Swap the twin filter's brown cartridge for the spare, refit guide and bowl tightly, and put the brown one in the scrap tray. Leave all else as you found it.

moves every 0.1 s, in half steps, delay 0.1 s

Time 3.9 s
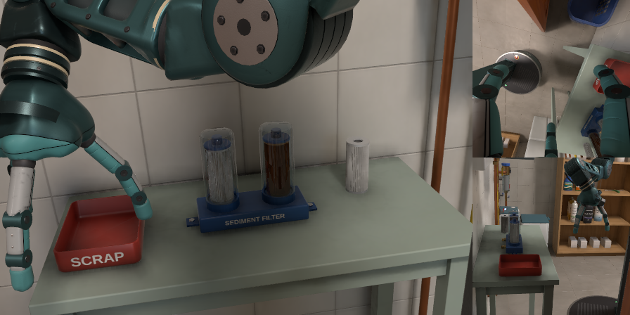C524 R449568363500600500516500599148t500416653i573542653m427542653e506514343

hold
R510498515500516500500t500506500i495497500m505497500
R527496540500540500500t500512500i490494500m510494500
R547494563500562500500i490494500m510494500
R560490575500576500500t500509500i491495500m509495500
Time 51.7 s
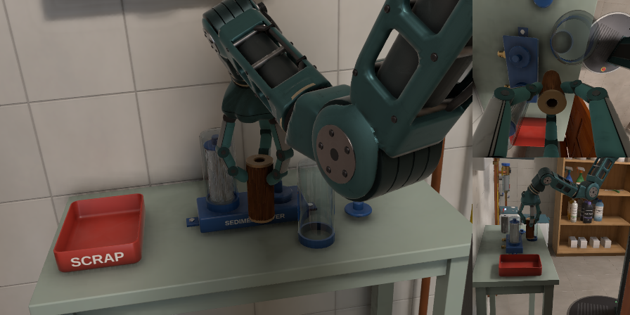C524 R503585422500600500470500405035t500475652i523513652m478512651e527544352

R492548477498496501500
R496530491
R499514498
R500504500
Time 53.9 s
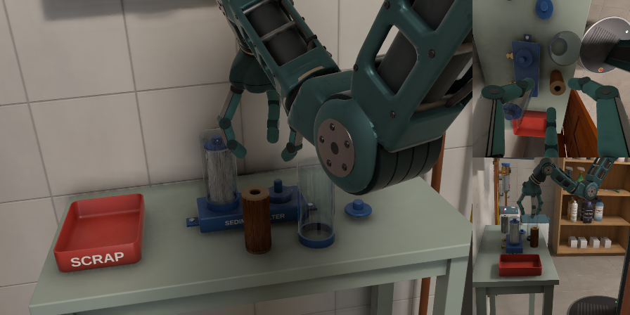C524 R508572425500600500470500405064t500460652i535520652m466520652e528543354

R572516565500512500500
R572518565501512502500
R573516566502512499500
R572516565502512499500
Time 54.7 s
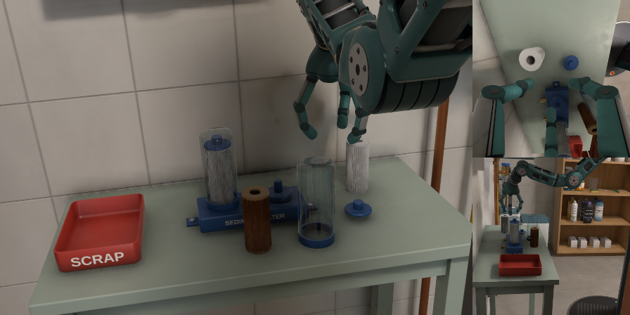C524 R540579454500600499453499412064t500460652i535520652m466520652e540531374

R542510537502506499500
R521504520
R506500506
hold
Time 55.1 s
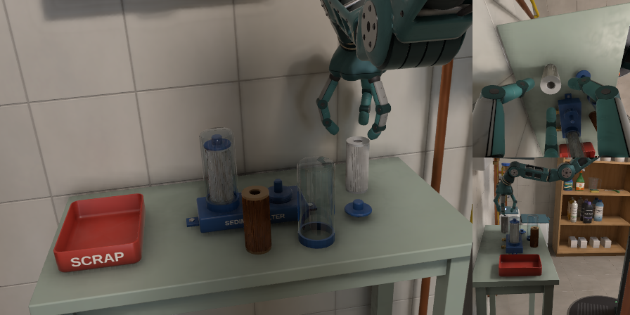C524 R549582462500600500449500414064t500460652i535520652m466520652e544524381

hold
hold
R500528500t500503500i498499500m502499500
R503554501t500508500i493496500m507496500
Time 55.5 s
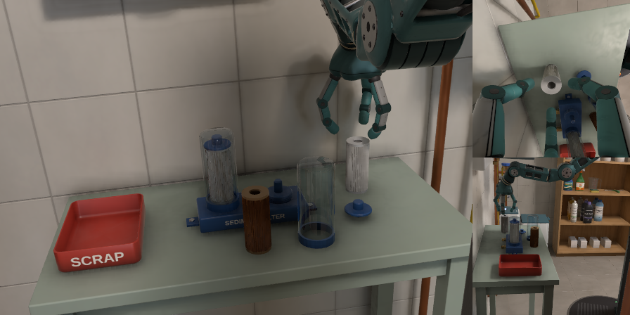C524 R549581462500600500449500414064t500460652i535520652m466520652e544524381

R504556499t500512500i490494500m510494500
R503544501t500512500i490494500m510494500
R500526500t500510500i490494500m509495500
R500508500t500508497i490494496m510494496
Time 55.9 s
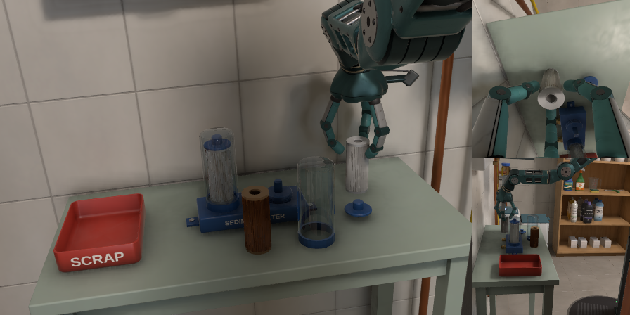C524 R550591462500600500449500414047t500469652i528516652m472516652e544522382

Rt500518492i477487488m522487488
Rt500528484i466480476m534480476
Rt500530483i464479474m536479474
Rt500529484i465480475m535480475
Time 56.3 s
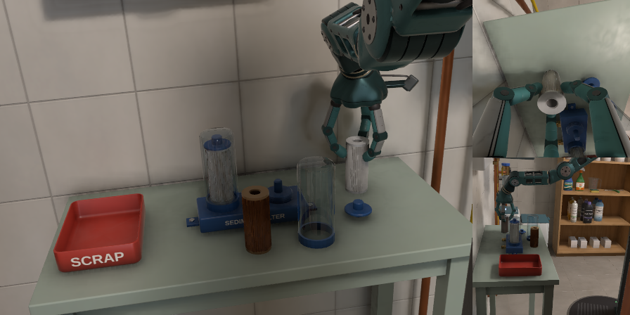C524 R550594462500600500449500414035t500475652i523513652m478513651e544522382

R499496498
R489482495
R477464491
R455456480498498501500
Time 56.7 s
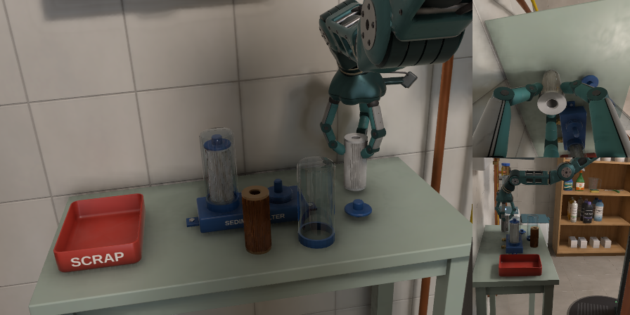C524 R549592462500600500449500414034t500476651i522513651m478513651e543523381

R435454471498496501500
R425456466500496500500
R422460466500496500500
R422464466498494501500
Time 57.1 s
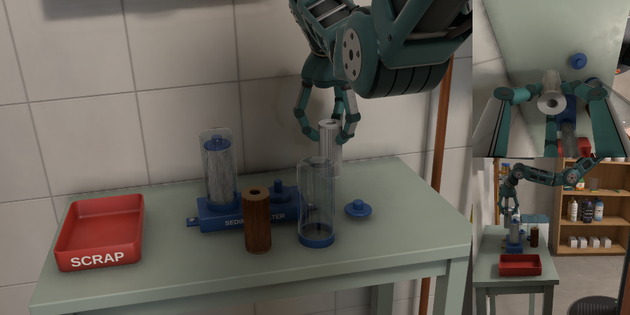C524 R534581455500600501451501413034t500476651i522513651m478513651e538529375

R422468466498494501500
R425474466499492498500
R431482469499492498500
R450498478498494501500
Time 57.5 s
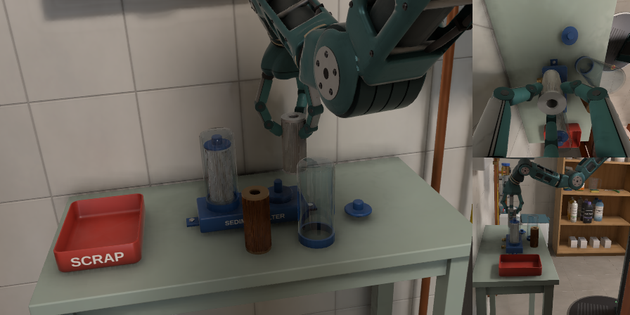C524 R517575448501600500456501410034t500476651i522513651m478513651e530532371

R471510488
R487510494
hold
hold
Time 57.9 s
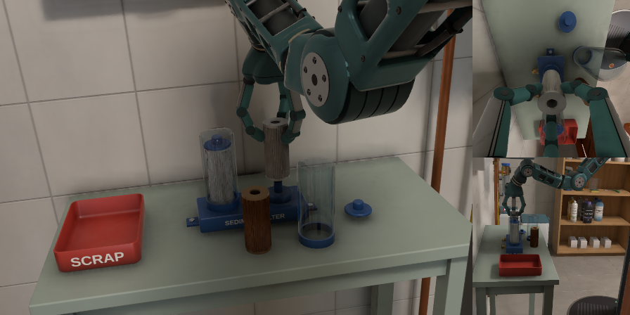C524 R511576445500600500458500409034t500476651i522513651m478513651e527533369

hold
hold
R500514500
R500528500500498500500
R502534499
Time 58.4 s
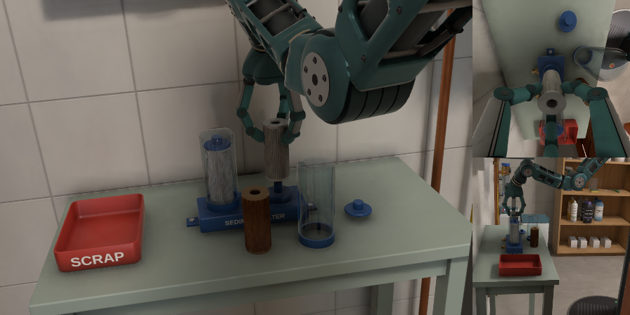C524 R511577445500600500458500409034t500476651i522513651m478513651e527533369

R502532499
R501540494
R502544496
R501534497
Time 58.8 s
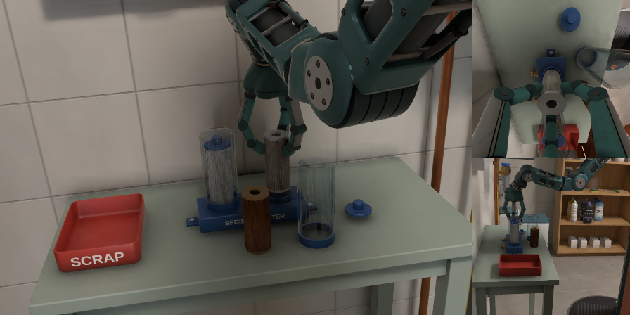C524 R512582445500600500459500409034t500476651i522513651m478513651e527534368

hold
hold
R502520496t500515494i481489491m519489491
R502516496t500499500i499500500m501500500
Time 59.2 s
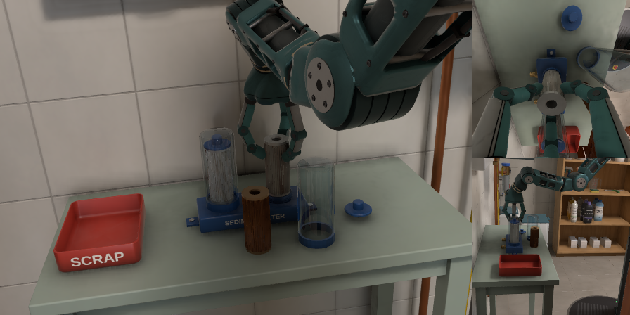C524 R512584445500600501458501409033t500476651i522513651m478513651e527534368

R502512496i501500500m499500500
R502508496t500499500
R502500499t500499500i501501500m499500500
R502490499t500498500i502501500m499501500
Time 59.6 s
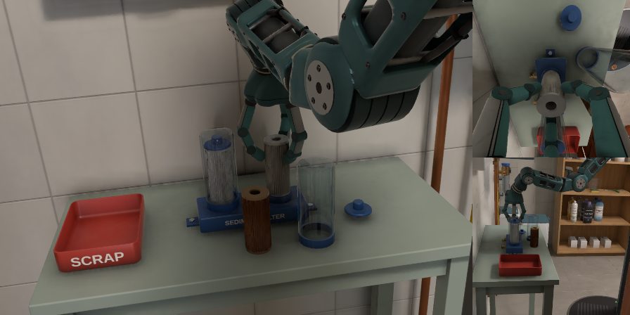C524 R512585445500600500458500409038t500473651i524514651m476514651e527534367

R501466497t500494500i506503500m495503500
R502442499502498499500t500493501i505503501m494503501
R504436499t500495501
R511444498500498500500i502501501
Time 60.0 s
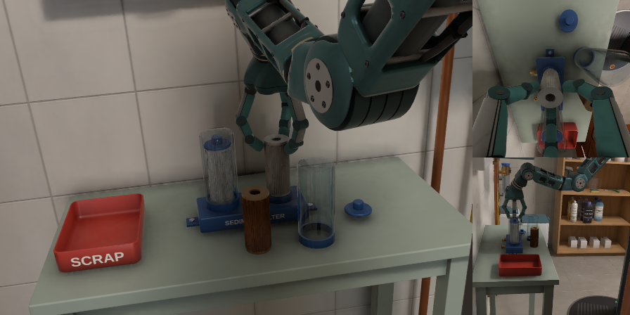C524 R512578444500600500459500409048t500468652i528516651m472516651e527534368

R527466494498500501500m499500500
R547492491498504501500
R568516483500508500500
R585530479500510500500
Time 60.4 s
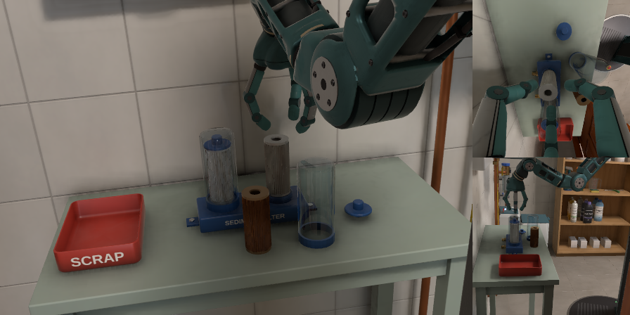C524 R518570443500600500459500409052t500465653i529517652m470517652e530534368

R591536478500510500500
R590538480500510500500
R575542483500508500500
R556548487499506498500
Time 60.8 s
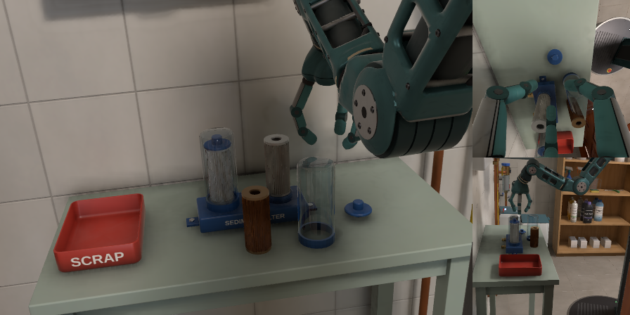C524 R537577439500600500452500412052t500465653i529517652m470517652e539541362

R531564492499502498500
R512578497500498500500
R502576499500496500500
R500558500
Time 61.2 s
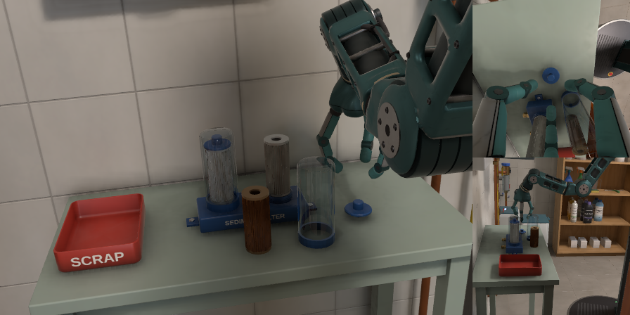C524 R545591437500600499450499413052t500465653i529517652m470517652e543544357

R500532500502498499500
hold
R499500498
hold
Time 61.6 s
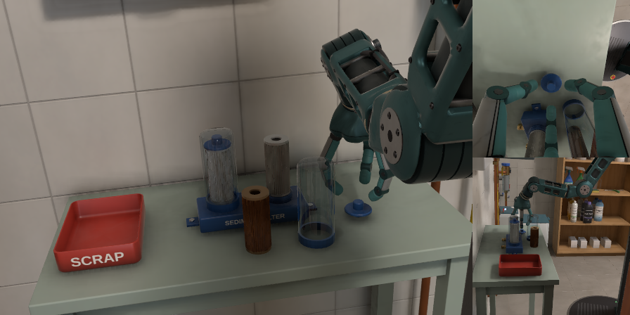C524 R545599437500600500452500412052t500465653i529517652m470517652e543544356

R500500500
hold
hold
R499514503t500503500i498499500m502499500
R499530503t500509500i493496500m507496500
